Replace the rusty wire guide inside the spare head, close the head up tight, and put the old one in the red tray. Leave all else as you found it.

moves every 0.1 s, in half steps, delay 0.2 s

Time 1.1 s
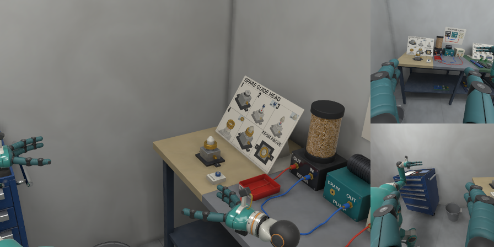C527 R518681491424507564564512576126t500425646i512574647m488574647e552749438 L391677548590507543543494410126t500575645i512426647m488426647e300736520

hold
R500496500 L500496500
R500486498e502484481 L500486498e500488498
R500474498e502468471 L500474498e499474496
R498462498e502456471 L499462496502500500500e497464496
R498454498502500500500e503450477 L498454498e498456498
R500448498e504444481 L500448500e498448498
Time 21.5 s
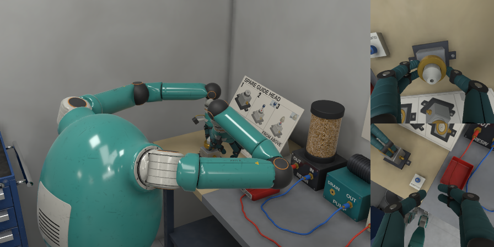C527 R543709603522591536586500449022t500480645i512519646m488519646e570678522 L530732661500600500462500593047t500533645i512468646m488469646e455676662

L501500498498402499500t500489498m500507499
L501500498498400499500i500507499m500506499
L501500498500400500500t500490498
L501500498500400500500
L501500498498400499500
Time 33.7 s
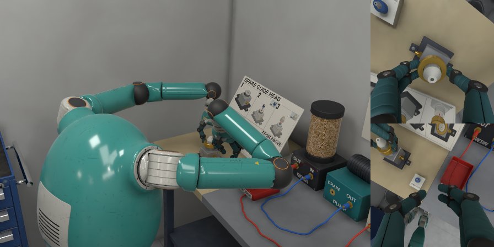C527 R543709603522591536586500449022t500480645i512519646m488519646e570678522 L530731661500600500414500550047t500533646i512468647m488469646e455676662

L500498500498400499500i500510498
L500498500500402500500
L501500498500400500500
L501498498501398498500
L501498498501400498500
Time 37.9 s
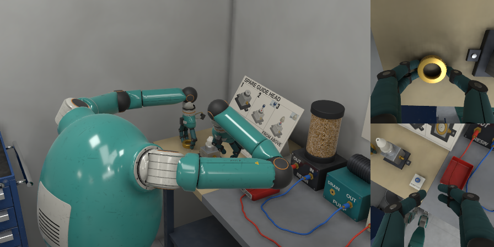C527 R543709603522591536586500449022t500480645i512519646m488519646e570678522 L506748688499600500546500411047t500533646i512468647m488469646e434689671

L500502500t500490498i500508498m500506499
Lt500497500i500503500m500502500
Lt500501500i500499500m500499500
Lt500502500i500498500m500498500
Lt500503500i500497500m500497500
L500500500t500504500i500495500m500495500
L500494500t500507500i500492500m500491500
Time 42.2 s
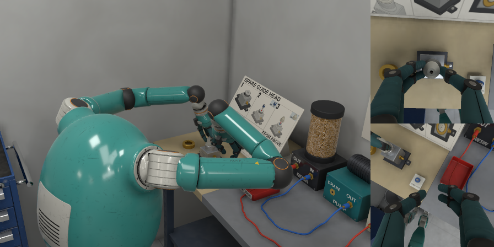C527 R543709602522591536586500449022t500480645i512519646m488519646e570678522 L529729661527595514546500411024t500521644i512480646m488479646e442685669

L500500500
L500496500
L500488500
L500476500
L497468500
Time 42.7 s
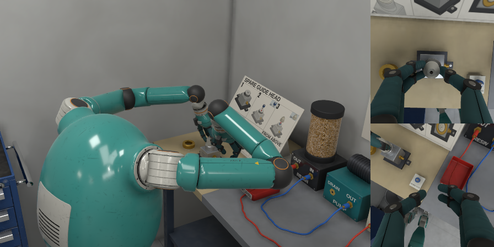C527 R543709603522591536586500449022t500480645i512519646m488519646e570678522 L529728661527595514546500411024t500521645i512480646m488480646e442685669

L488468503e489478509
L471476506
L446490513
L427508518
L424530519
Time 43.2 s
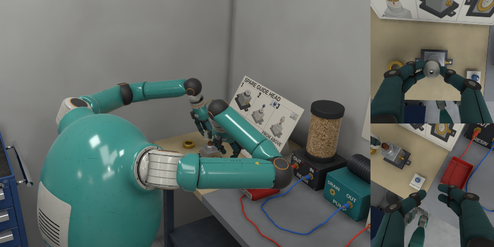C527 R543709602522591536586500449022t500480645i512519646m488519646e570678522 L525721662527595514546500411024t500521645i512480646m488480646e439681671

L428548517
L435564514
L442572515
L453570513
L464560508e457518498
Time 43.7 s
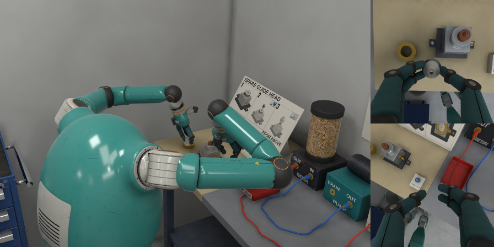C527 R543709603522591536586500449022t500480645i512519646m488519646e570678522 L505733666527595514546500411024t500521645i512480646m488480646e419687676

L479546505
L492532501
L497522500
L500510500
L500504500
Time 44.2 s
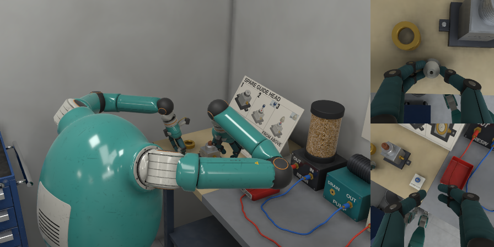C527 R543709602522591536586500449022t500480645i512519646m488519646e570678522 L498746668527595514546500411024t500521645i512480646m488480646e409692676

hold
hold
R497502515499500502500 Lt500494498i500505499m500504499
R492504531498500503500 Lt500499500i500501500m500500501
R484508555494500505500 Lt500502500i500499500m500499500
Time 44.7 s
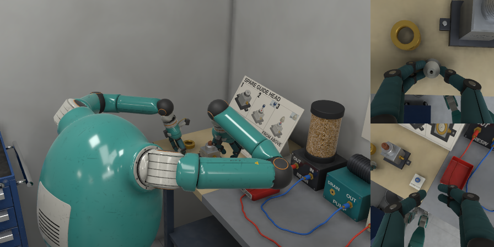C527 R543709603522591536586500449022t500480645i512519646m488519646e570678522 L498746668527595514546500411024t500521645i512480646m488480645e409693676

R478510578490500507500 L500504500t500503500i500497500m500497500
R475512591489500509500 Lt500503500i500496500m500496500
R474512597491500509500 L500500500t500508500i500492500m500491500
R472514599491500509500 L498492499i500493500
R471514598490500510500 L497486498m500494501
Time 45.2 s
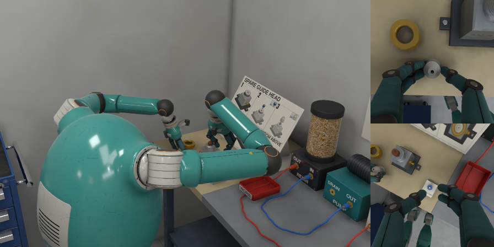C527 R537712622515595528586502449022t500480645i512519646m488519646e566679541 L498747668527595514546500411031t500525645i512476646m488477646e409693676

R471514598490498510500 L494474495i500497500
R474514597490498510500 L489462495t500501500
R482518589487500508500 L483456493
R490520575484500508500 L483456490t500496500i500504500m500504500
R499522559482500507500 L485466489i500505500m500505500
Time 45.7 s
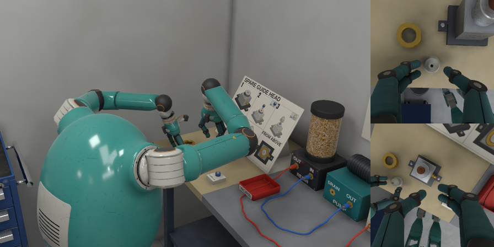C527 R530717648506598517586504449022t500480645i512519646m488519646e551678567 L496740667527595514546500411045t500532645i512469646m488469647e408691676

R504524545482500507500 L490478493t500495500m500505500
R506518529486500505500 L494490495t500498500i500501500m500501500
R505510516493500502500 L498494499t500496499i500503499m500503499
R504504508497500500500 Lt500498500i500503500m500503500
R502502504 Lt500496499m500504499
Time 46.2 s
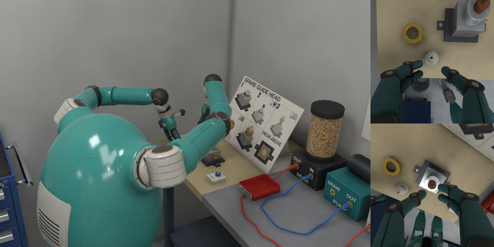C527 R529722660500600501586501449022t500480645i512519646m488519646e530672584 L493733665527595514546500411036t500527645i512474646m488474647e406687677

L500500500t500492498i500506499m500507499
Lt500499500i500501500m500501500
Lt500502501m500498500
Li500498501m500497501
hold
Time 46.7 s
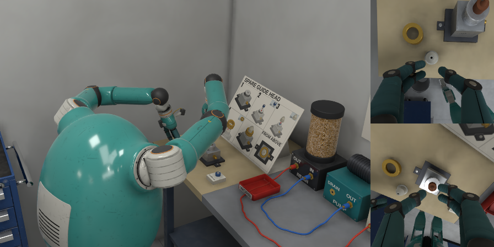C527 R530723661500600500586500449022t500480645i512519646m488519646e527671586 L493733665527595514546500411025t500521644i512479646m488479646e406687677

hold
R500502500
R498506499
R498510499
R498512499
R498510499
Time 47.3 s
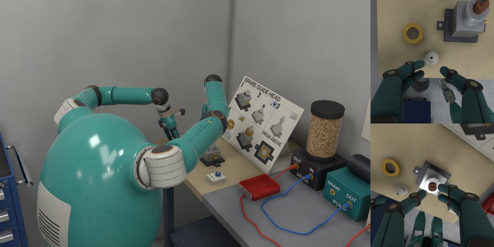C527 R530723661500600500586500449022t500480645i512519646m488519646e527671586 L493733665527595514546500411030t500524645i512477647m488476647e406687677

R500510500
R500510500
R500512500
R500510500
R500510500
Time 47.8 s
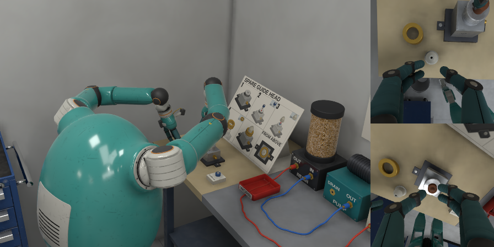C527 R529726661500600500586500449022t500480645i512519646m488519646e528673586 L493733665527595514546500411030t500524645i512477647m488476647e406687677

R500510500
R500512500
R500512500
R500510500
R500510500
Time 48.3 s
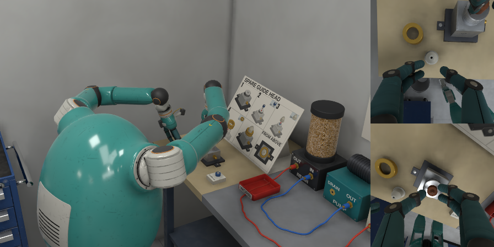C527 R529729661500600500586500449022t500480645i512519646m488519646e528675586 L493733665527595514546500411030t500524645i512477647m488476647e406687677

R500510500
R500500500
hold
Rm500501501
hold
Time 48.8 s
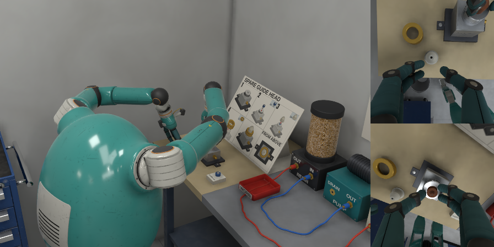C527 R529730661500600500586500449022t500480645i512519646m488519646e527676586 L493733665527595514546500411030t500524645i512477647m488476647e406687677

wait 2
Rt500505500i500495500m500495500
R500500500
Rt500505500m500495500
Rt500499500i500495500m500495500
Rt500507497i500495498m500496498
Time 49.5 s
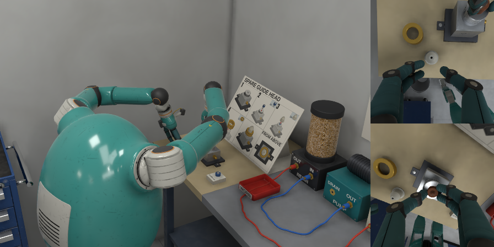C527 R529730661500600500586500449016t500482646i512516647m488515647e527676586 L493733665527595514546500411030t500524645i512477647m488476647e406687677

Rt500514494i500490496m500491496
Rt500520491i500487494m500488494
hold
Rt500518492i500486494m500488495 Lt500497500i500504500m500504500
R500496500 Li500503499m500503499
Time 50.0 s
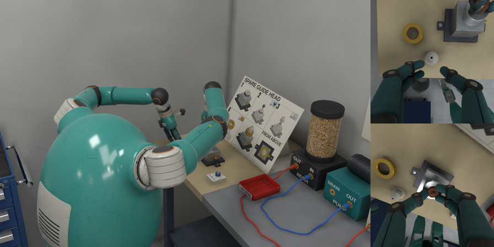C527 R529730661500600500586500449012t500485645i512514646m488513646e528676586 L493733665527595514546500411030t500524645i512477647m488476647e406687677

R500490500 Li500503500m500503500
R500480500 Lt500497499i500503499m500503499
R500474500 Lt500493498i500506499m500506499
R502466494 Lt500499500i500501500m500501500
R504462488501502498500 Lt500496499i500503499m500503499
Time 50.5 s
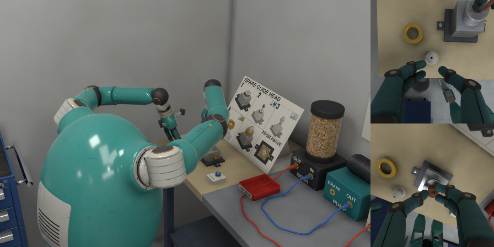C527 R529727661500600500586500449011t500485645i512514646m488513646e528675586 L493733665527595514546500411022t500520645i512481646m488480646e406687677

R508470471506504495500 Lt500503502i500497501m500498501
R514480453509504494500 Lt500503501
R519486440512504494500 L502500497
R522488427516504492500 L508496493499500502500
R524494416519506491500e581526410 L511494488
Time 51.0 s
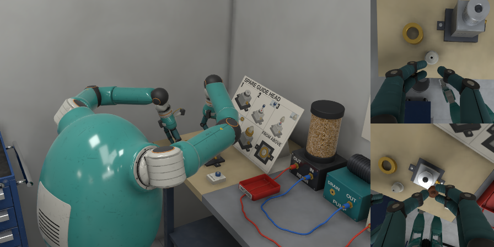C527 R532719653504600506585500447011t500485645i512514646m488513646e539675579 L493733665527595514546500411021t500520645i512481646m488482646e406687677

R527494408519508491500e575524401 L525490476498500506500
R530492395521508491500e571524386 L544480457496500509500
R534496389523508489500 L560478442493500512500
R537494388523508489500 L570476435495500514500
R545498391517510490500 L575486428494500515500
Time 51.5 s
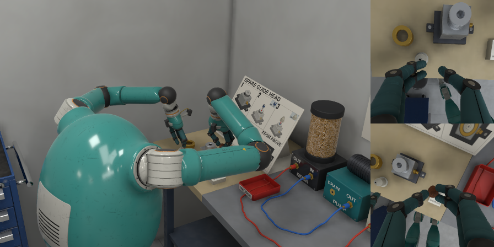C527 R540717629514596525581503441011t500485645i512514646m488513646e560682552 L501730658522597511546499411022t500521645i512481647m488481647e416686677

R553502400509510491500 L576494427492500514500
R561506406502512494500 L576502427492500514500
R568508411498512496500e509482390 L575512428492500514500
R570510415495512496500e501476397 L570518432493500512500
R566510420495512496500e495476405 L564524436495500511500
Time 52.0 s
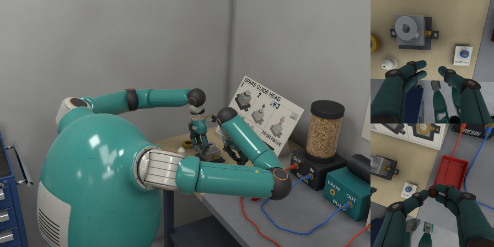C527 R554717600525591534575504434011t500485645i512514646m488513646e569685518 L521728638508600504546500411023t500521645i512481647m488481647e447685666

R552508436497510498500 L553528447495500506500
R532504459497506498500 L539530464498500503500
R518500479498504496500i500485493 L524522481
R509500491 L513514489500500500500
R502502497 L505508494
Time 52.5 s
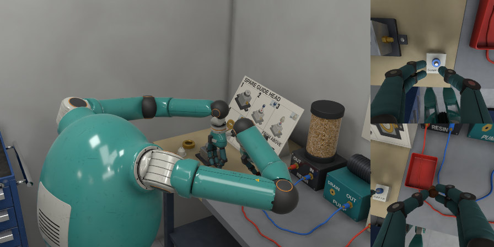C527 R569719583530591529569500428011t500485645i512514646m488513646e568679496 L535735623500600500546500411023t500521645i512481647m488481647e466686650

R501500498 L502504497
hold
hold
hold
hold
hold
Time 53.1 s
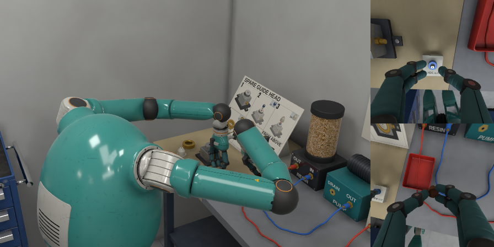C527 R569719582531591528569499427011t500485645i512514646m488513646e568679494 L536737622500600500546500411023t500521645i512481647m488481647e467686648

hold
L498504496
L496508495
L496510495
L498510496
L500510497
L500512500
